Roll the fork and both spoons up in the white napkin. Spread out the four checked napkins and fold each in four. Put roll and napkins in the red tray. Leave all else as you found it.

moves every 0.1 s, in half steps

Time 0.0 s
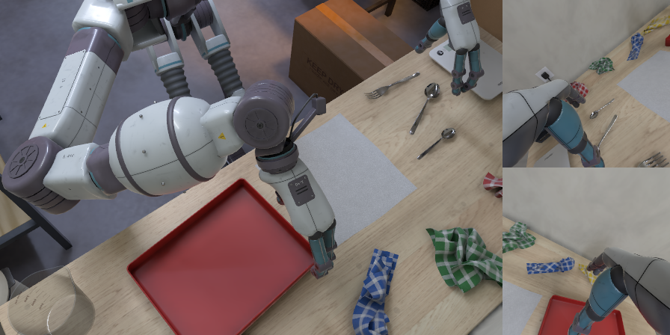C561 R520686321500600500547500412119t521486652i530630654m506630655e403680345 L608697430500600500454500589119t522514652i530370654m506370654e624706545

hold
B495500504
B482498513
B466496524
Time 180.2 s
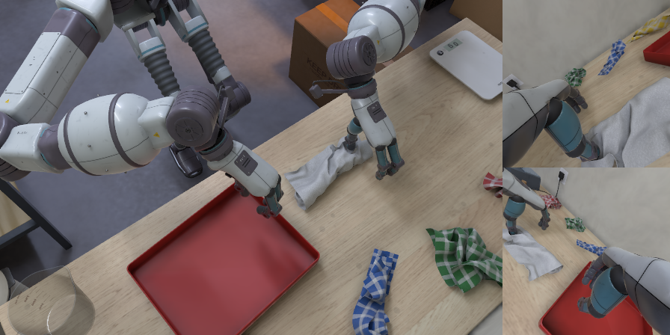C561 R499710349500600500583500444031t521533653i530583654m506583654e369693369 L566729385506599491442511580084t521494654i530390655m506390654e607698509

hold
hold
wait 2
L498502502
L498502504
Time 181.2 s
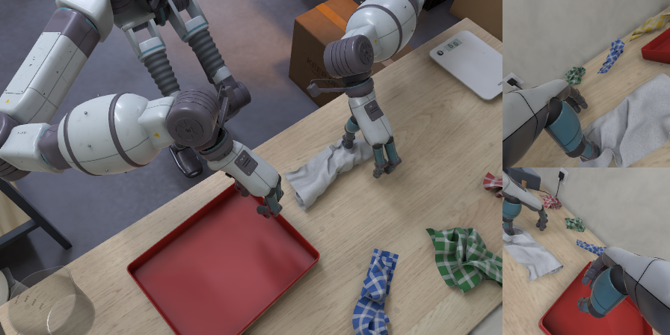C561 R499710349500600500583500444031t521533653i530583654m506583654e369693369 L565730387506599491442511580084t521494654i530390655m506390654e608699511

L495504512
L495504512
L497502512
L497502512
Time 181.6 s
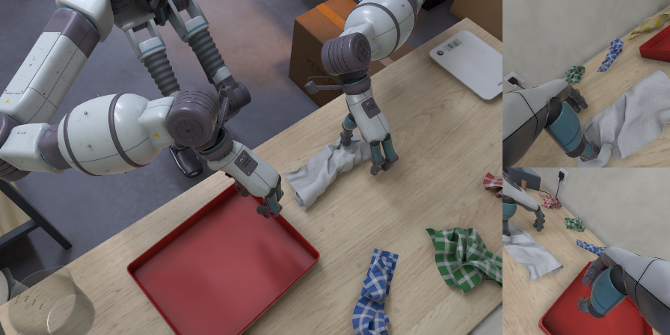C561 R499711349500600500583500444031t521533653i530583654m506583654e369693369 L564730390506599491442511580084t521494654i530390655m506390654e608700512

L497500514
L499502514
L501502514
L501502514
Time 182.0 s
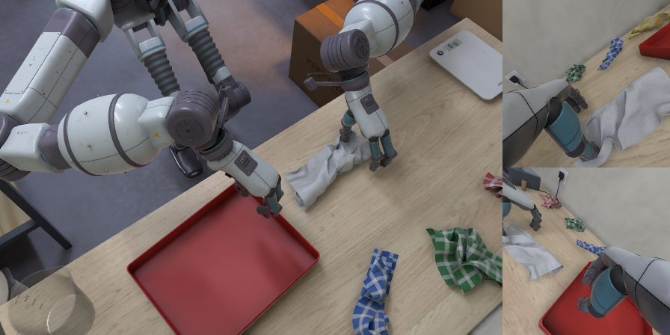C561 R499710349500600500583500444031t521533653i530583654m506583654e369693369 L564731393506599491441511580084t521494654i530390655m506390654e609700514

L499500514
L501500514
L501500514
L503500514
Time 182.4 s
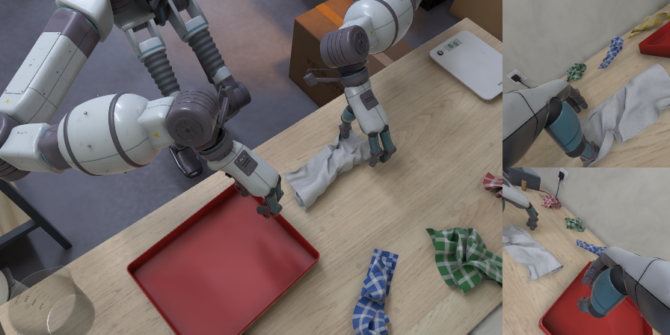C561 R499710349500600500583500444031t521533653i530583654m506583654e369693369 L564731396506599491442511580084t521494654i530390655m506390654e609700517

L503500514e505492515
L503500514
L501500514
L503500514
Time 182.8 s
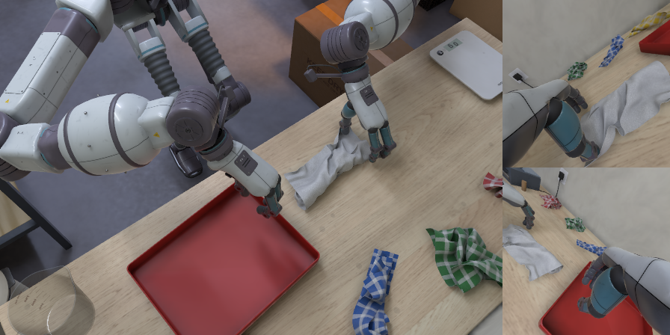C561 R499710349500600500583500444031t521533653i530583654m506583654e369693369 L565731399506599491442511580084t521494654i530390655m506390654e610699520

L503500514
L503500514
L503500514
L505500513
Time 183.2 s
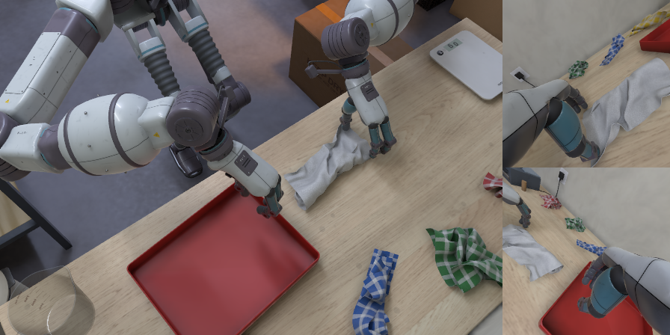C561 R499710349500600500583500444031t521533653i530583654m506583654e369693369 L565731402506599491442511580084t521494654i530390655m506390654e611699523

L503500512
L501498510
L501490510
L501482508
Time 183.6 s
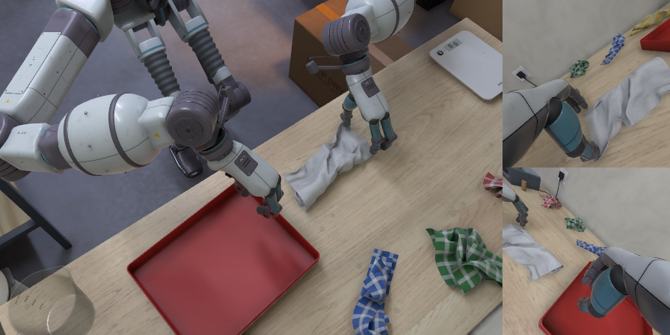C561 R499711349500600500583500444031t521533653i530583654m506583654e369693369 L566729404506599491441511580084t521494654i530390655m506390654e611699525

L501476508
L501474508
L505472509502502500500
L513472507502504500500e505478515
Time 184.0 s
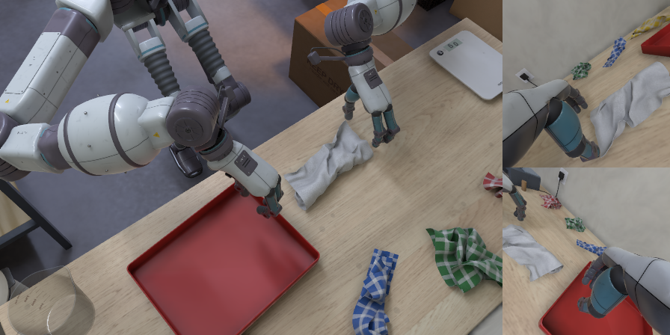C561 R499711349500600500583500444031t521533653i530583654m506583654e369693369 L566724406506599492442510581084t521494654i530390655m506390654e612696526

L523468510504510502500
L533464511506518505500
L541466514510524505500
L545466512510526505500
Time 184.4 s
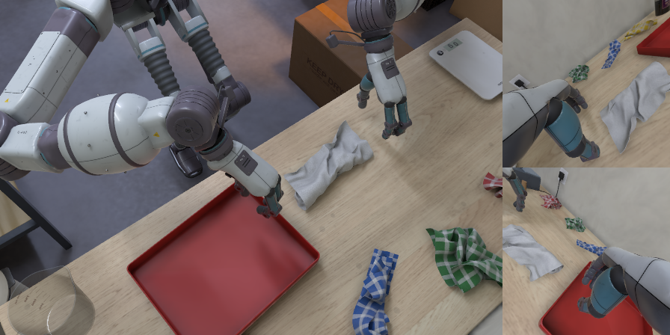C561 R499710349500600500583500444031t521533653i530583654m506583654e369693369 L572718408503600496452506587084t521494654i530390655m506390654e613692533

L539470510508524505500
L531476509506518505500
L516488505504510504500
hold
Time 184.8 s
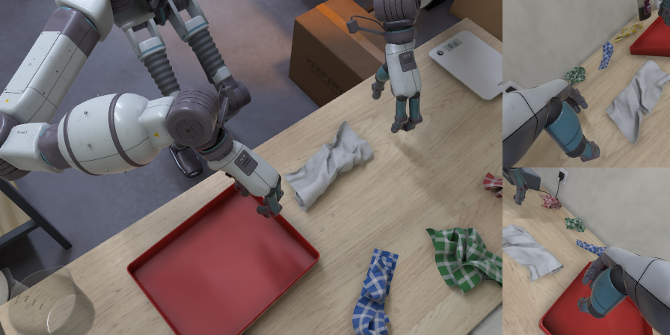C561 R499710349500600500583500444031t521533653i530583654m506583654e369693369 L579713410500600500464500593084t521494654i530390655m506390654e613689538

hold
hold
R511502507t500496500i500503500m500504500 L495500493t500497500i500504500m500504500
R525502514502500498500t500493500i500507500m500507500 L487502485500500502500t500494500i500507500m500507500
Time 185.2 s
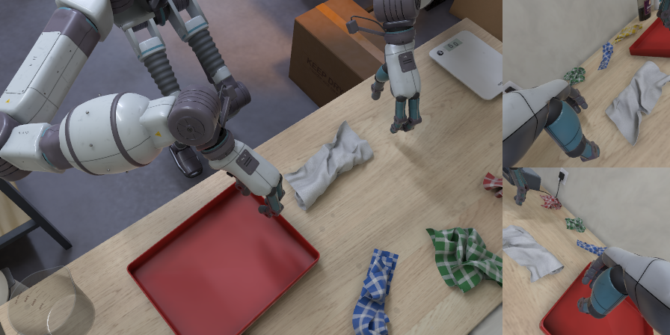C561 R500711350500600500583500444032t521532653i530584654m506584654e369693369 L578713410500600500464500593083t521494654i530391655m506391654e613689537

R534504519504500498500t500490500i500510500m500510500 L482504478t500491500i500510500m500510500
R540506522504498498500t500492500i500509500m500508500e533502489 L478506474500498504500t500490500i500510500m500510500e498500474
R544508524504498498500i500505500 L477506472498498504500t500490500i500510500m500510500
R548508527504498498500 L475506471498498504500t500492500i500505500m500505500
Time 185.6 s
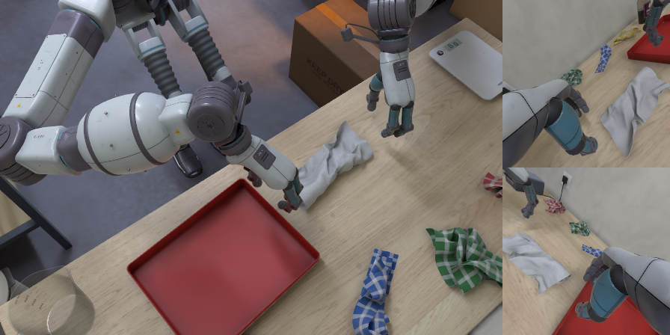C561 R509712355501600503584501445053t521522653i530595655m506595654e376694367 L573714404497600499463500593056t521481654i530405655m506405654e613690531

R550512527504498498500t500499500 L473508471500498504500t500498500i500504500m500504500
R552512527504498498500 L473508469500498504500t500498500
R550512527 L473510469498498504500i500503500
R548512527502498498500 L475510469498498504500t501492499i500506499m500503499
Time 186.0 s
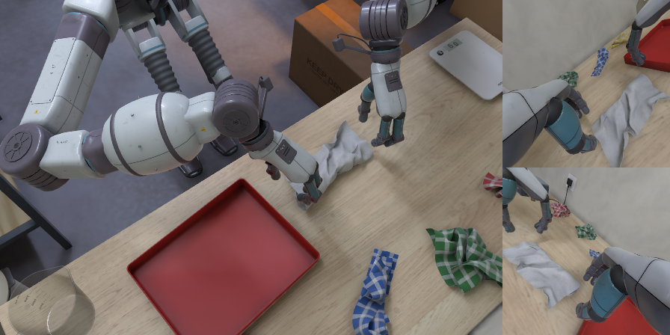C561 R520714361502600506584502446053t521521653i530595655m506595654e387696365 L567716397494600499462499592050t521478654i530408655m506407654e612691524

R546512526504498496500e537506495 L474510473500498504500t500499500i500501500m501500500
R542512522 L476510476500498504500i500498500m500499500
R535512517 L480510478
R529514517 L484510480t500501500e496500480
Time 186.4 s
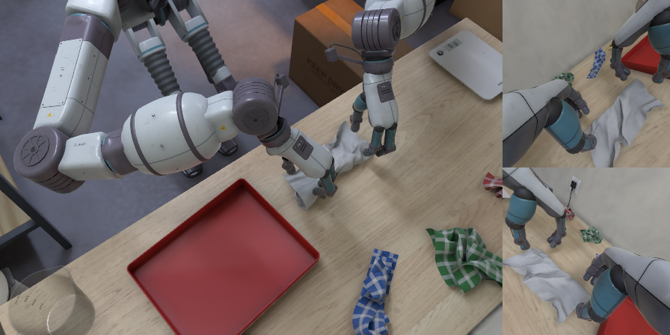C561 R528717365503600508585502447053t521521653i530595655m506595654e395698364 L563718393492600499461498592049t521477654i530408654m506407654e610693517

R523514512 L487510485
R519516508 L489512489
R516518505 L491518491
R514520505 L491520491
